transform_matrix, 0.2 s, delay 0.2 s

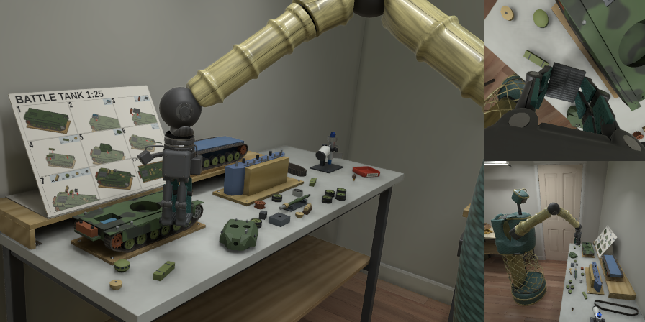R 770 3 110, 0 -1 -100, 49 -87 0, 53. Camera 119 772 512, 52 -81 -26, -83 -55 7
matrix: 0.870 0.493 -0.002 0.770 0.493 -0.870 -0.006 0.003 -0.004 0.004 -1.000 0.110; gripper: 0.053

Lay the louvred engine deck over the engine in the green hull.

matrix: 0.684 0.730 0.005 0.815 0.730 -0.684 -0.009 0.022 -0.003 0.009 -1.000 0.122; gripper: 0.051
